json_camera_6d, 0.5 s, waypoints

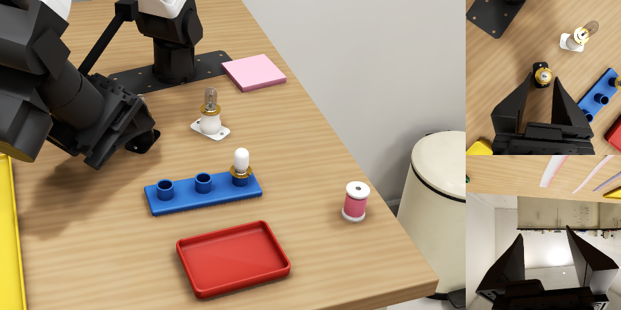R -523 52 614, 38 90 -22, 80 -20 56, 75. L -126 -51 895, 31 42 85, 78 40 -48, 40. Camera 572, 3 -78 -63
{"right": {"position": [-0.523, 0.052, 0.614], "rotation": [-0.461, 0.390, 0.797, 0.803, -0.198, 0.562], "gripper": 0.075}, "left": {"position": [-0.126, -0.051, 0.895], "rotation": [0.546, -0.813, 0.202, 0.780, 0.404, -0.478], "gripper": 0.040}}

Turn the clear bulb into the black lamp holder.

{"right": {"position": [-0.524, 0.052, 0.614], "rotation": [-0.461, 0.390, 0.797, 0.803, -0.198, 0.562], "gripper": 0.075}, "left": {"position": [-0.126, -0.051, 0.896], "rotation": [0.543, -0.815, 0.201, 0.780, 0.400, -0.481], "gripper": 0.031}}
